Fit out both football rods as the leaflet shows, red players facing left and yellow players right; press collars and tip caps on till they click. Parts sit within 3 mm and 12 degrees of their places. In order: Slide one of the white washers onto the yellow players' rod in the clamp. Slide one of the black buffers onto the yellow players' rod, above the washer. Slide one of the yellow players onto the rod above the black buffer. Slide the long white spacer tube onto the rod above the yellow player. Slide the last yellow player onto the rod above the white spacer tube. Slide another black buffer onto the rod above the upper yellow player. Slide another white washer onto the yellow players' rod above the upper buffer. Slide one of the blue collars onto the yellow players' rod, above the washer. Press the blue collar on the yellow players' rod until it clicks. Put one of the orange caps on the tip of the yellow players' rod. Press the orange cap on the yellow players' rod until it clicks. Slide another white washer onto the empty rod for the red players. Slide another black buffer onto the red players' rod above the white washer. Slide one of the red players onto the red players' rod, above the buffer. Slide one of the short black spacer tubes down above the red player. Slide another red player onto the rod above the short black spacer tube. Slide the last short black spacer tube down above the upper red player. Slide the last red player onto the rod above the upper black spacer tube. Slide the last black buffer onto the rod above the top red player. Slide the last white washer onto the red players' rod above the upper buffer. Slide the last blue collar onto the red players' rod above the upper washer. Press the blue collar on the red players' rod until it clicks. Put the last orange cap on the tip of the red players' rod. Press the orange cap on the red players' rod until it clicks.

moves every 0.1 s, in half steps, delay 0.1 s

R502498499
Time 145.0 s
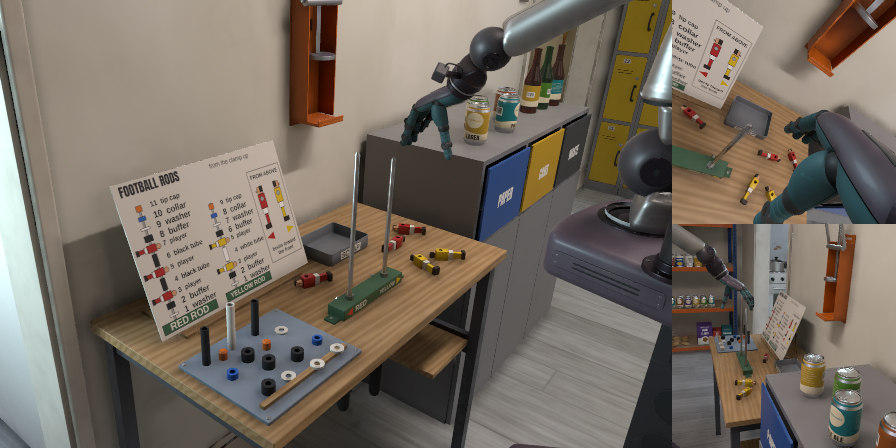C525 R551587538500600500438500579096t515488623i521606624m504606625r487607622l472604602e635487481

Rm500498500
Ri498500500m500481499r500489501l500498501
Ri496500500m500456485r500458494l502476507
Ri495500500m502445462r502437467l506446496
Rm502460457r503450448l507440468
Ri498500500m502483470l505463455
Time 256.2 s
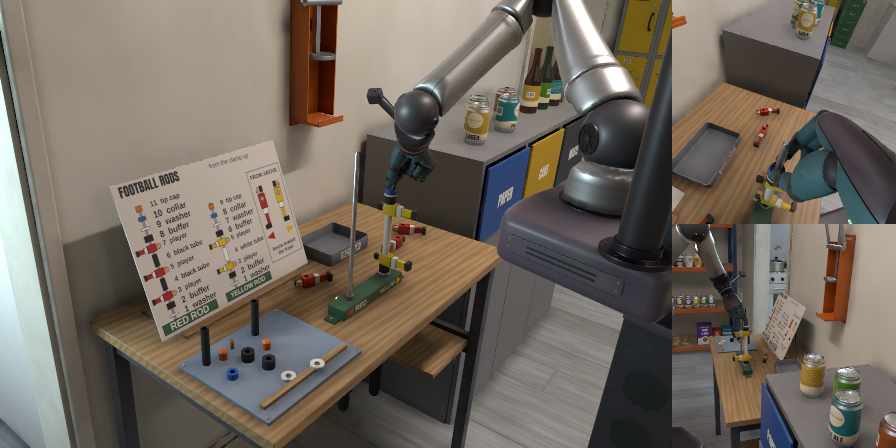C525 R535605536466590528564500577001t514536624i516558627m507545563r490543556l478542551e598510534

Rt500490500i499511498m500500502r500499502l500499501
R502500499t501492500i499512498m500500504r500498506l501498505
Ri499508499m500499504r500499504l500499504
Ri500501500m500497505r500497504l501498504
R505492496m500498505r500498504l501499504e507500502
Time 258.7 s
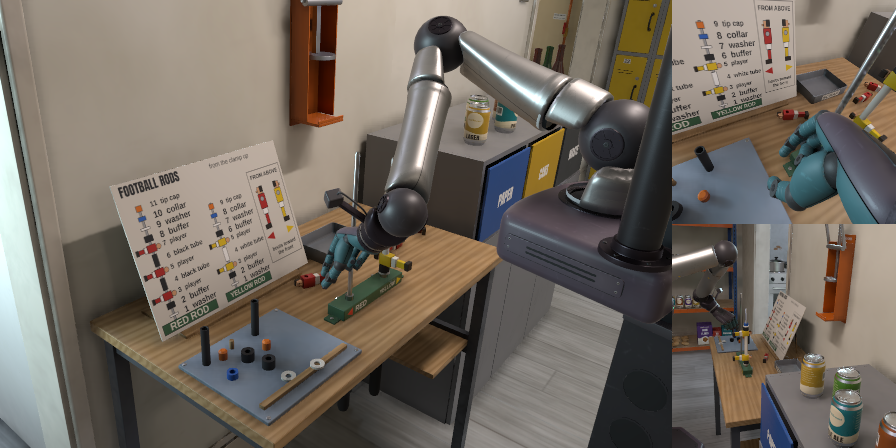C525 R498636485455589497493500600015t515526624i515568625m507543574r490540566l479539560e550535522

R404566455499456498500e464552475
R416562462499464498500
R438554472500474500500
R460536482500484500500
R481520493
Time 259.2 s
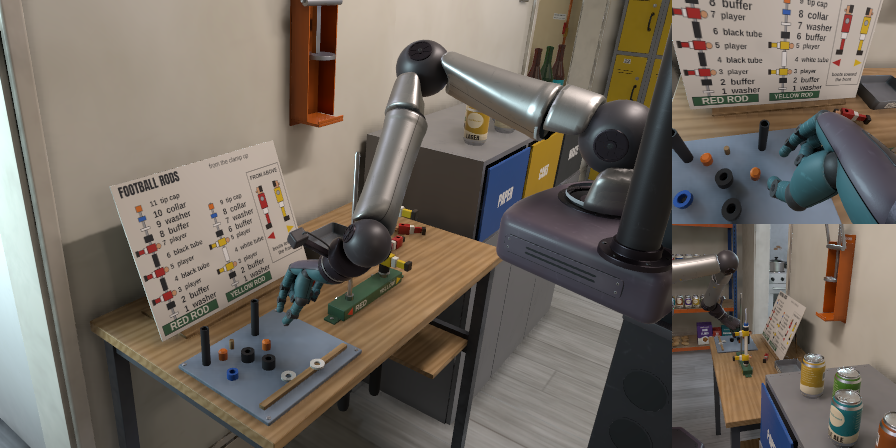C525 R481650476459590486467500595015t515526624i515568625m507543574r490540566l479539560e542544516

R493506498
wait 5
R502496501
hold
hold
hold
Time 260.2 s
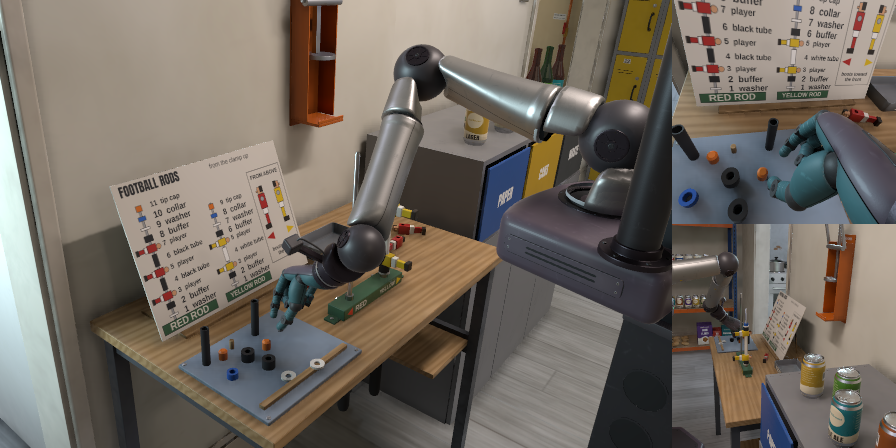C525 R479651476459590485465500594015t515526624i515568625m507543574r490540566l479539560e541546516

R498510499
R491524496
R484542494
R479554492
R479554492
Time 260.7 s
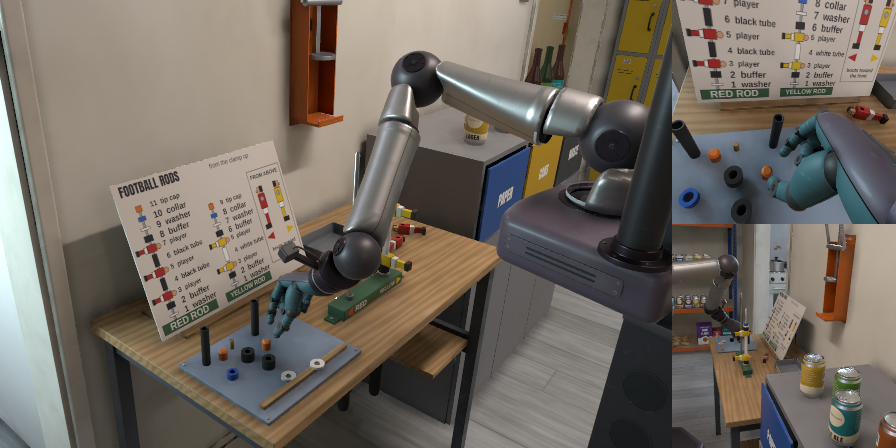C525 R477656475459590485465500594015t515526624i515568625m507543574r490540566l479539560e540549514

R483544492
R490526495
hold
hold
hold
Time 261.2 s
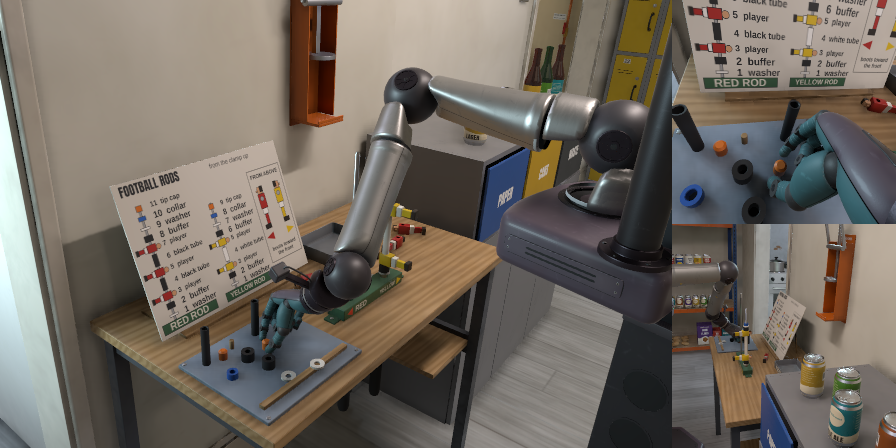C525 R474663474459590485465500594015t515526624i515568625m507543574r490540566l479539560e537556511

hold
Rt500504500i500496500
hold
Ri500496500
Rt500503500i500496500
Ri500496500
Rt500503500i500496500
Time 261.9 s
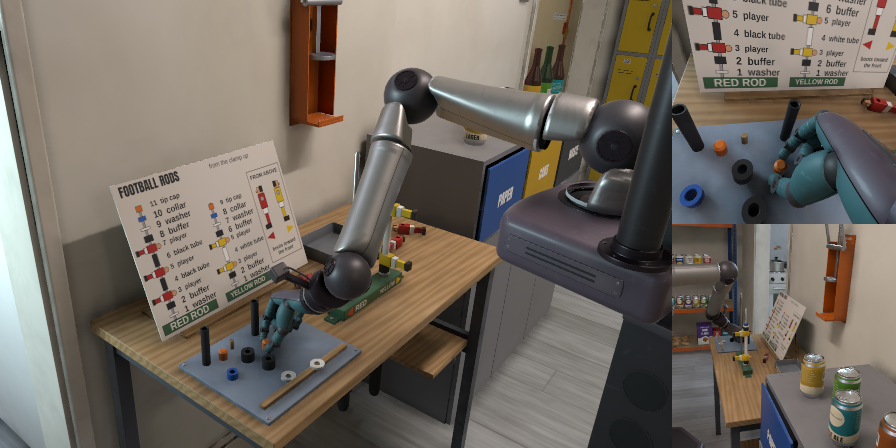C525 R474663474459590485465500594008t515530624i515564625m507543574r490540566l479539560e537556511

Rt500503500i501496500
Rt500503500i501496500
Rt500501500i500498500
Rt500505498i500494498m500501499r500500499l500500499
Rt501510497i501490496m500500497r500500497l501500497
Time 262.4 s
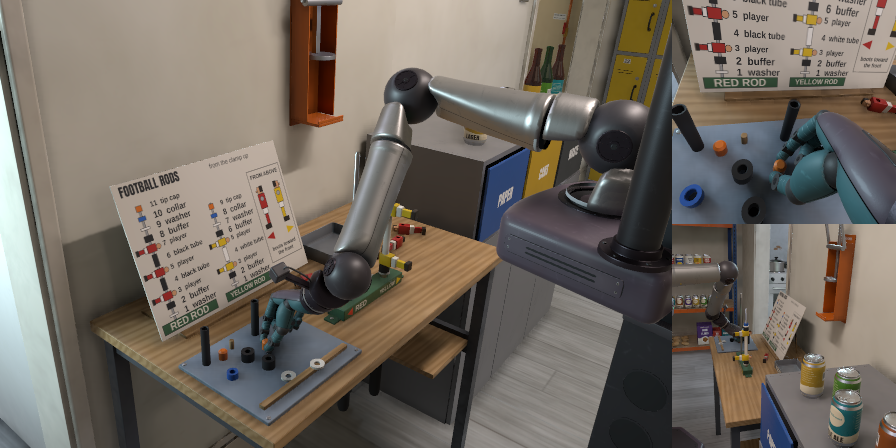C525 R474663474459590485465500594005t515532624i516560626m507543574r490540566l479539560e537556511

Rm500500497
R504490501t501511497i502490497m500500497r500500497l501501497
R509472504501502502500m500500497r500500497l501500497
R524450510501508502500m500500497l500500498e513468517
R545426520499516502500m500500497r500500497l500500498e525452528
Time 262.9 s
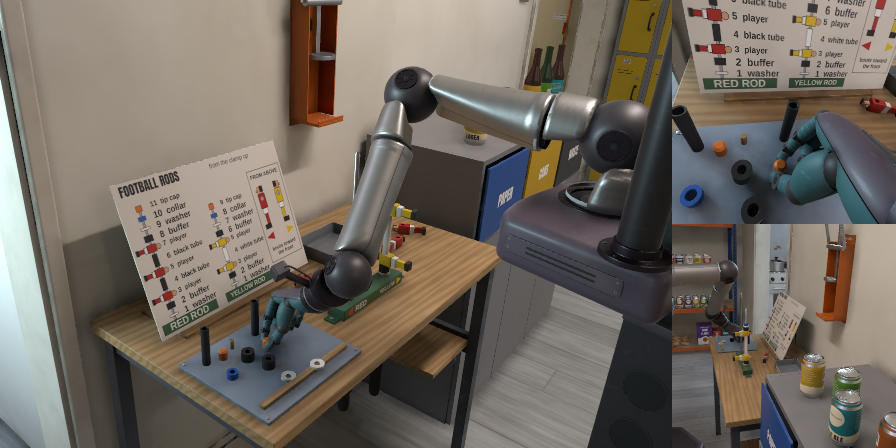C525 R474662474459590485466500594003t515533624i516559625m507544570r490540562l479540556e537555512

R568414528499524502500e533442534
R590410539499532504500m500500497r500501497l500501498e540440538
R599412542499536504500e545440541
R605414547499538504500t502510497m500500497l500501498
R604414549499536504500m500501498r500501499
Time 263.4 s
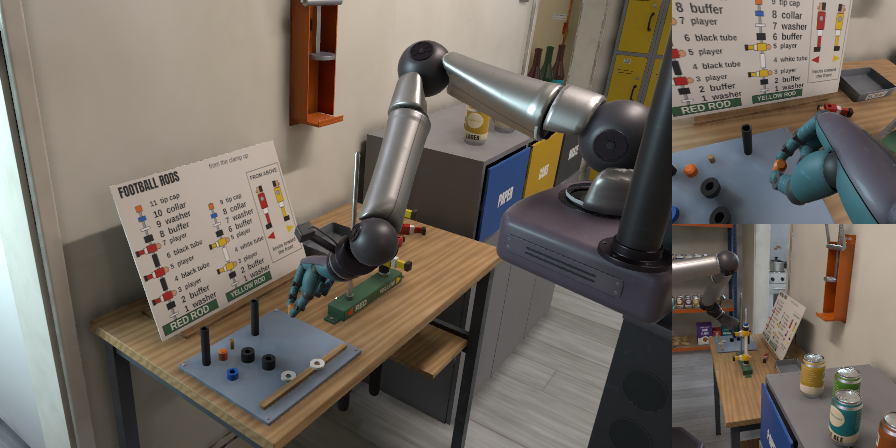C525 R488645480455589492482500598003t515534624i516559625m507544565r490541558l479540553e544544518

R602412552501534504500
R597410555501532502500
R592406559501530502500m500501499r499501499l500501499e582426539
R587404563500530500500
R581402566500528500500
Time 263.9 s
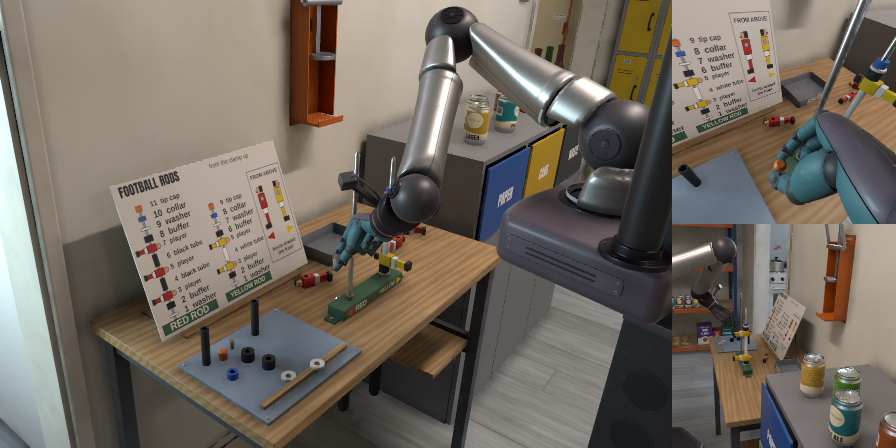C525 R508627491452588503506500600003t516534624i516559625m507545563r490542557l478541551e557529526

R576402570499530498500
R573402575501530498500e625412514
R568402578501534498500e629418507
R565404581499536496500
R562406584499540496500
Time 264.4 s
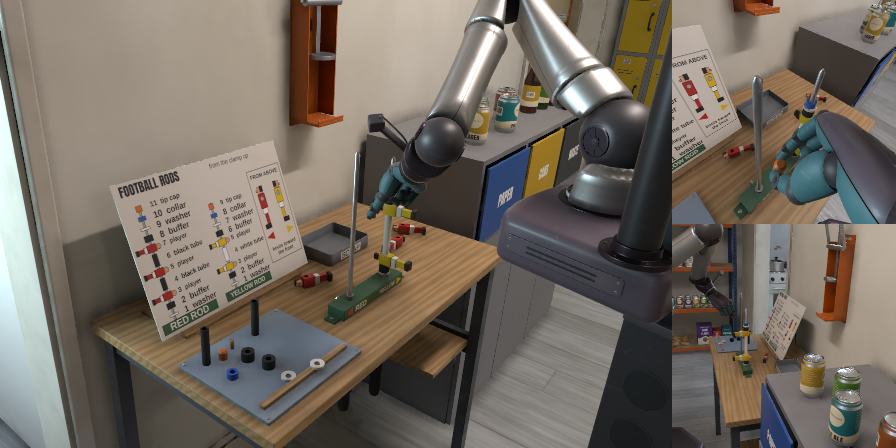C525 R523607506454588513527500596004t516534624i516559625m507545562r490542556l478542551e581511530

R558406587499542496500
R553410589499542496500e614450476
R546418589499542496500e598464478
R535434579497536497500
R520456563499526498500
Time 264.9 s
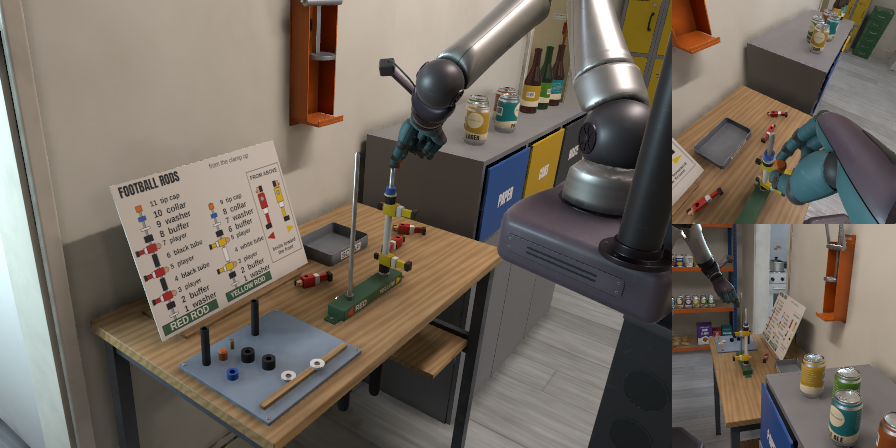C525 R535588525462589524554500584004t516534624i516559625m507545562r490542556l478542551e606499526

R510476541500516500500
R504490522
hold
hold
hold
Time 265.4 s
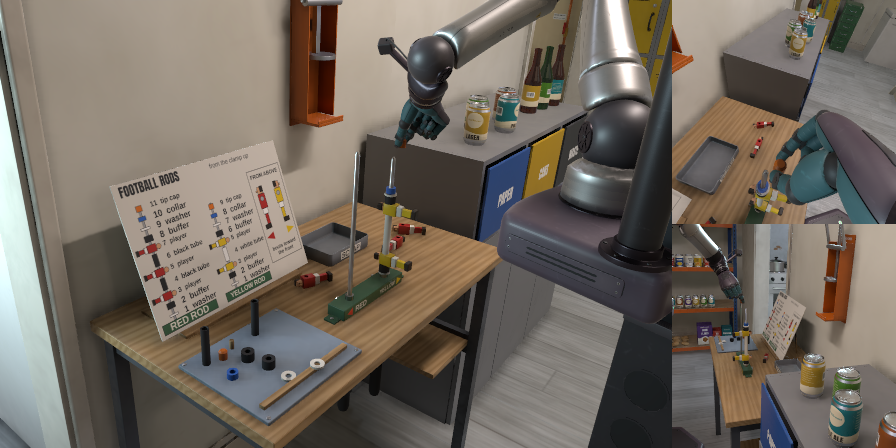C525 R538583534466590528564500577004t516534624i516559625m507545562r490542556l478542551e612497525

hold
hold
hold
R501500498
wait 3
R496502501
R491506507
R484510511
R483514513t503510497r500501500
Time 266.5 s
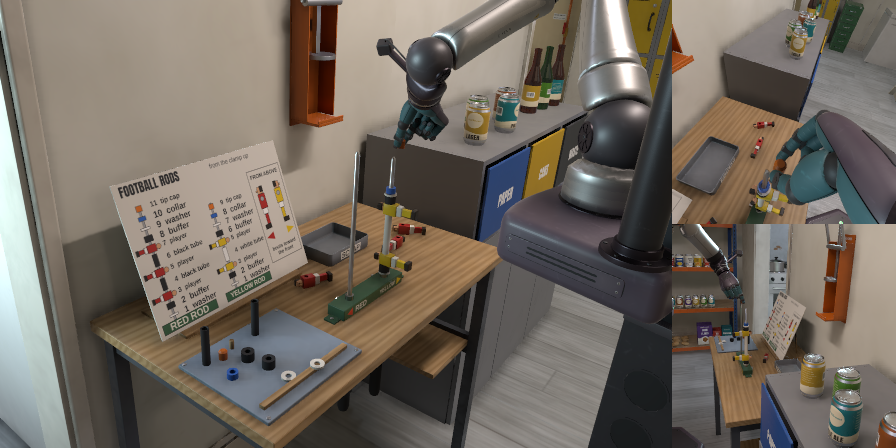C525 R537583534466590528564500577004t516534624i516559625m507545562r490542556l478542551e611498525

R486518510
R493520504
R498524501500500500500
R500524500
R502526499
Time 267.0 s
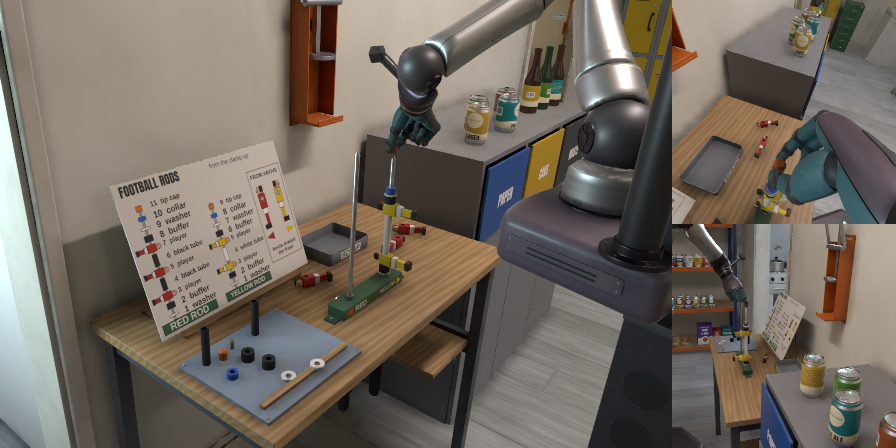C525 R534587536466590528564500577004t517534624i516559625m507545562r490543556l478542551e607500527

R502522499
hold
R501508498t500509497i501489496
hold
R501500496
